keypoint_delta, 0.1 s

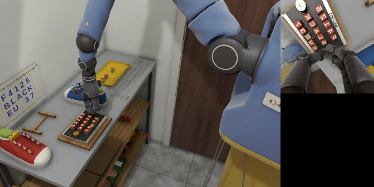R -209 782 896, 0 100 1, -56 -1 83, 0, tips 0 -8 176, 15 5 177, -15 5 177. Base. Camera 1670, 1 60 80, 100 -2 0

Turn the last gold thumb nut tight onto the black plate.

R497504499492501496509501502t500502499i500500501m500499500 B500500500
